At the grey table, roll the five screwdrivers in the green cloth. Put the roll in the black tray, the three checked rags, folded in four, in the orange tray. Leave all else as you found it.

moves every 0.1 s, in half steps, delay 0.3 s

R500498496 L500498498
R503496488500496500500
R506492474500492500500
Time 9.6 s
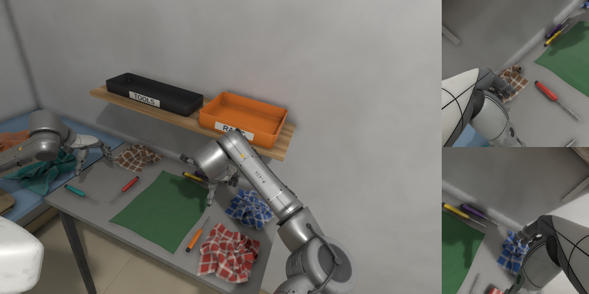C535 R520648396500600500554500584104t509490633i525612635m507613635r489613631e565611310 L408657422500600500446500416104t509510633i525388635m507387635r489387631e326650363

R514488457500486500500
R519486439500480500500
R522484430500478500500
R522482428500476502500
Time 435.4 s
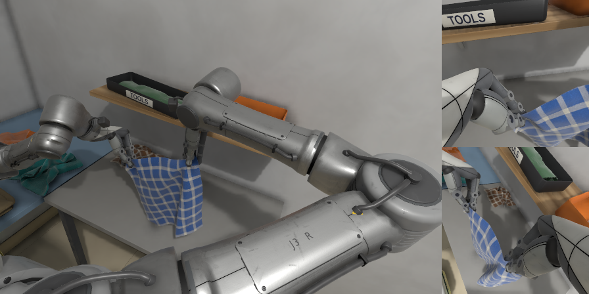C535 R495606377492596472486526595000t517544635i526554636m506552636r489551631e565554302 L449625395539591484482491402000t517458635i526448635m506449636r488448631e354630387

R497514488496518496500t503525490 L490486495496512518500t503475490e487422537
R497514488496518496500t503524490 L492486495496510518500t503475490e491424533
R497514488496518496500t503524490 L494486495494510518500t503476490e495426530
R497512488496518496500t503524490 L494486495494512518500t503476490e498426526
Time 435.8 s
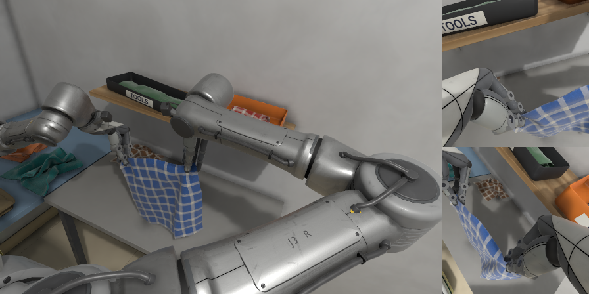C535 R495609375491595471501529596000t517544635i526554636m506552636r489551631e565555303 L446623394524595478475484404000t517458635i526448635m506449636r488448631e351615396

R497512490496520496500t503524490 L494486495494512518500t503476490e498426524
R497512490496520496500t503524490 L495486494494512518500t503476490e502426520
R495512490496518496500t503524490 L495488494494512518500t503476490e507430517
R495510490498518496500t503524490 L497486494496512518500t503476490e509432515
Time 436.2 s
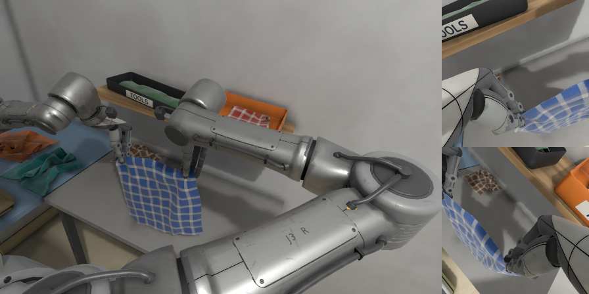C535 R494612373490595470513532594000t517545635i527554636m506552636r489551631e564555305 L445621393511596474471478407000t517458635i526448635m506449636r488448631e350599401

R495512490496518496500t503524490 L497488494496512518500t503476490e513428513
R497512490496520496500t503524490 L497488494497512516500t503476490e509430511
R497508492498514498500t503524490e495498510 L496490496497508512500t503476490e509450509
Rt503524490 L498492498497504506500t503476490
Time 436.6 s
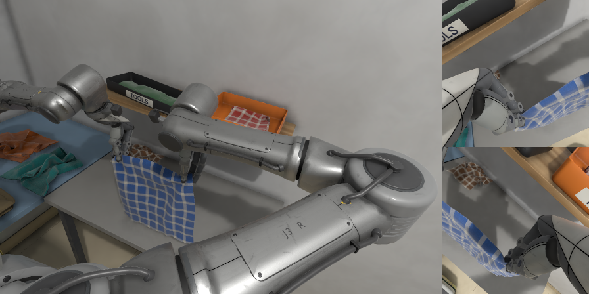C535 R493615371488594469526533591000t517545635i527554636m506552636r489551631e563555307 L444618392496596471466471410000t517458635i526448635m506449636r488448631e352584404

Rt503524490 Lt503476490
Rt503524490 Lt503476490
Rt503524490 Lt503476490
Rt503524490 Lt503476490
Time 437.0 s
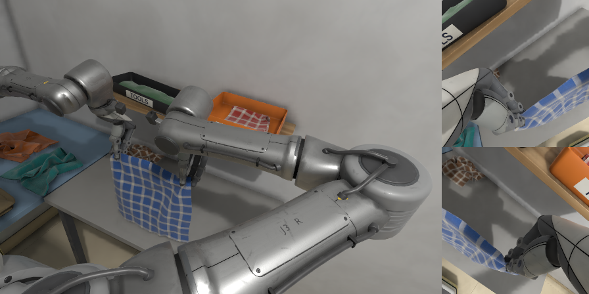C535 R493616370487594469532534589000t517545635i527554636m506552636r489551631e562555308 L443617392490595469464468412000t517458635i526448635m506449636r488448631e353578405

Rt503524490 Lt503476490
R498498498500502500500t503524490 L498498496500500502500t503476490
R498500496498506498500t503524490 L498496496500502504500t503476490
R498502496498508498500t503524490 L498494496499504506500t503476490
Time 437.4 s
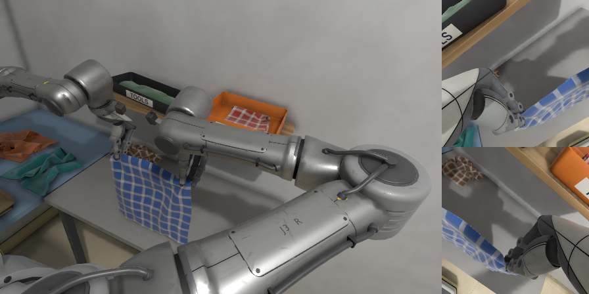C535 R493616371487594469532534589000t517545635i527554636m506552636r489551631e562555308 L443617392490595469464468412000t517458635i526448635m506449636r488448631e353578405

R498502496t503524490 Lt503476490
Rt503524490 Lt503476490
Rt503524490 Lt503476490
Rt503524490 Lt503476490
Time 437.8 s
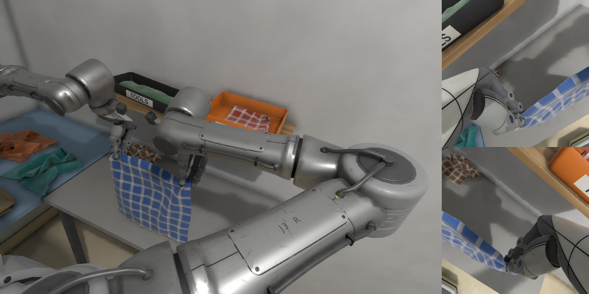C535 R493616370487594468536534587000t517545635i527554636m506552636r489551631e562555309 L443617392487594469464466413000t517458635i526448635m506449636r488448631e354577405

Rt503524490 Lt503476490
Rt503524490 Lt503476490
Rt503524490 Lt503476490
Rt503524490 Lt503476490
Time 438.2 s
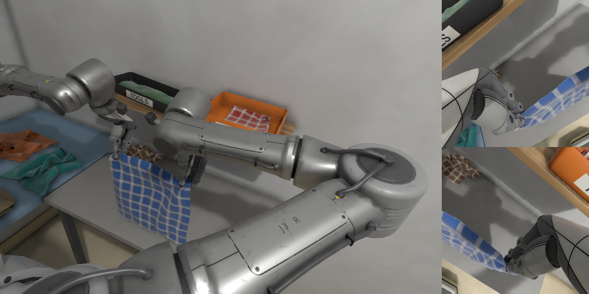C535 R493616370487594468536534587000t517545635i527554636m506552636r489551631e562555308 L443617392487594469464466413000t517458635i526448635m506449636r488448631e354577405

Rt503524490 Lt503476490
Rt503524490 Lt503476490
Rt503524490 Lt503476490
Rt503524490 Lt503476490
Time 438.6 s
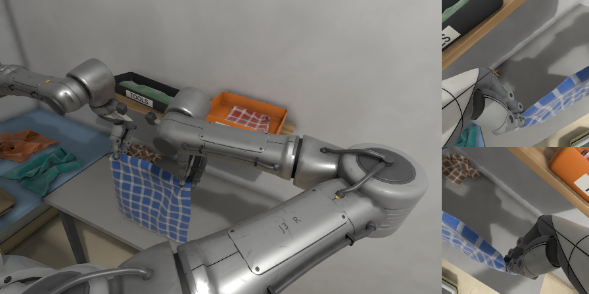C535 R493616370487594468536534587000t517545635i527554636m506552636r489551631e562555308 L443617392487594469464466413000t517458635i526448635m506449636r488448631e354577405

Rt503524490 Lt503476490
Rt503524490 Lt503476490
Rt503524490 Lt503476490
Rt503524490 Lt503476490
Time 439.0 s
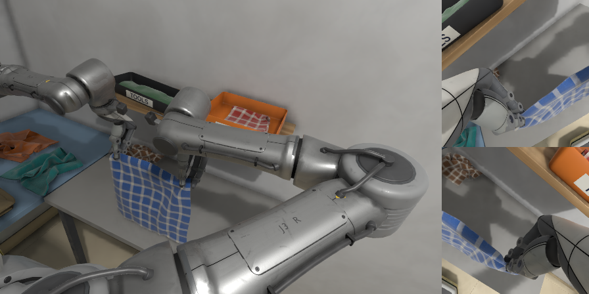C535 R493616370487594468536534587000t517545635i527554636m506552636r489551631e562555308 L443617392487594469464466413000t517458635i526448635m506449636r488448631e354577405

R498500498t503524490 L498500498t503476490
R498504500t503524490 L498504500t503476490
R498510500t503524490 L498510500t503476490
R500514500t503524490 L500514500t503476490
R502516500502500500500t503524490 L500516500502500500500t503476490
R502516500t503524490 L500514502t503476490
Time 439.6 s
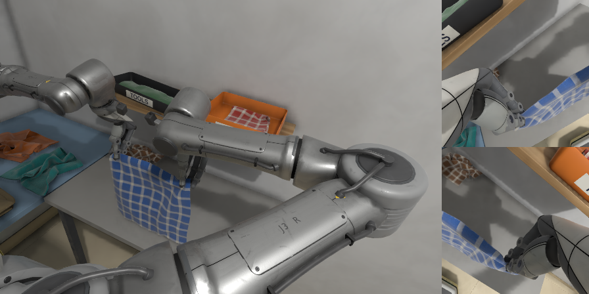C535 R493617370487594469536534587000t517545635i527554636m506552636r489551631e562555309 L443617392487594469464466413000t517458635i526448635m506449636r488448631e354577405

R502514502504500498500t503524490 L500514504502500498500t503476490
R502514504t503524490 L501516506502500498500t503476490
R503516510504500498500t503524490 L503516510504500498500t503476490
R507516515506500497500t503524490 L505514514506500499500t503476490
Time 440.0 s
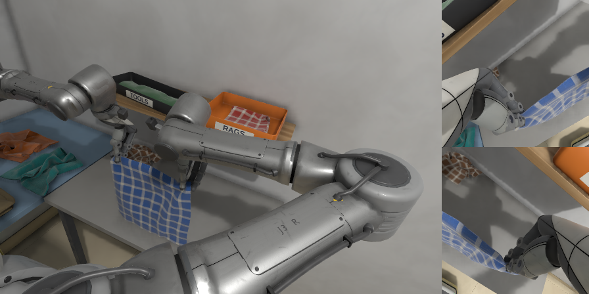C535 R494621371487594470536533587000t517545635i527554636m506552636r489551631e562558309 L443621393487594470464467413000t517458635i526448635m506449636r488448631e354580405

R509514517506500497500t503524490 L506514519506500497500t503476490
R508514519506500497500t503524490 L506514519506500497500t503476490
R508516519506500497500t503524490 L506516519506500497500t503476490
R506516519506502497500t503524490 L506518519508500497500t503476490
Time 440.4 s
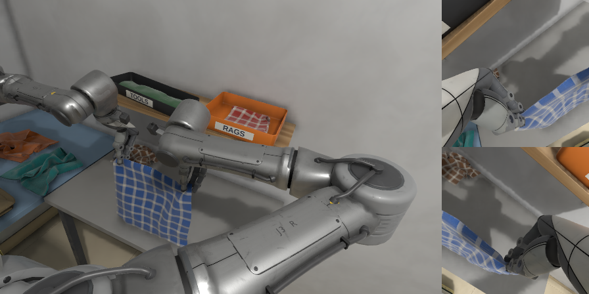C535 R495624374489596473536530589000t517545635i527554636m506552636r489551631e562561310 L444624395488595473464470412000t517458635i526448635m506449636r488448631e354582405

R508518521508502499500t503524490 L508518521508500497500t503476490
R508520523508500497500t503524490 L508520521508500497500t503476490
R510522523508500497500t503524490 L510522523508500497500t503476490
R508522523508500497500t503524490 L508522523508500497500t503476490
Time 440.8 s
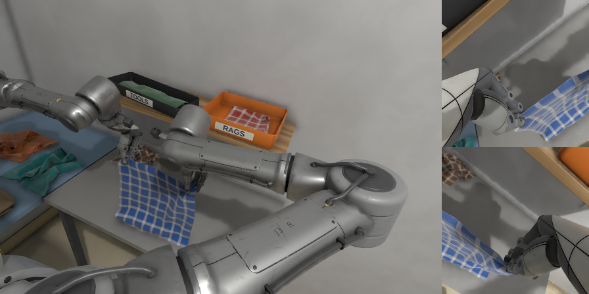C535 R497628379490597477537525590000t517545635i527554636m506551636r489551631e562564311 L447629401490597478463476410000t517458635i526448635m506449636r488448631e354585405

R510524523508500497500t503524490 L508524523508500497500t503476490
R510524521510500497500t503524490 L510524523508500497500t503476490
R510526523510500497500t503524490 L510526523510500495500t503476490
R510528523510500495500t503524490 L510528523510500495500t503476490
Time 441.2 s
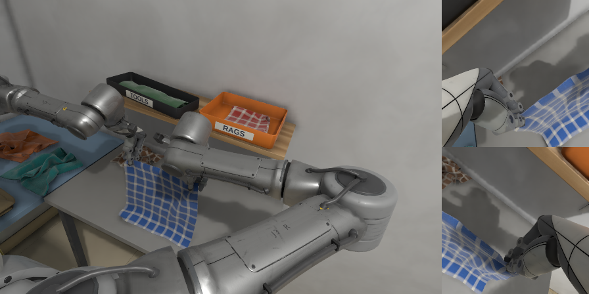C535 R499633384492598482537520591000t517545635i527554636m506551636r489551631e562569312 L448633405492598482462480409000t517458635i526448635m506449636r488448631e354589404

R510530525510500495500t503524490 L508530525510500495500t503476490
R508530525512500495500t503524490e495526506 L508530525510500495500t503476490e500518496
R510530523512500497500t503524490 L508530525512500495500t503476490
R510528525512500497500t503524490 L510528525512500495500t503476490
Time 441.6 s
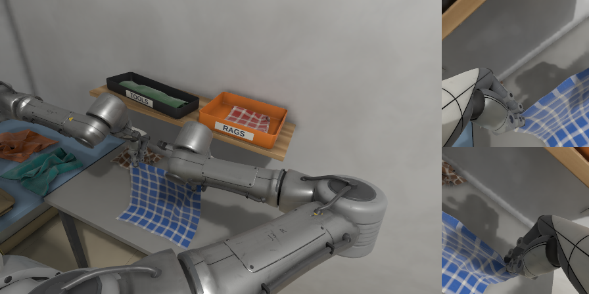C535 R501638389496599488537513592000t517545635i526554636m506551636r489551631e561575313 L451639411495599488462487408000t517458635i526448635m506449636r488448631e355593403

R512530525510500495500t503524490 L512530525510500495500t503476490
R512532527510500495500t503524490 L512530527508500495500t503476490
R512532527510500497500t503524490 L510532529508500497500t503475490
R512530527510500497500t503524490 L510530529510500497500t503475490
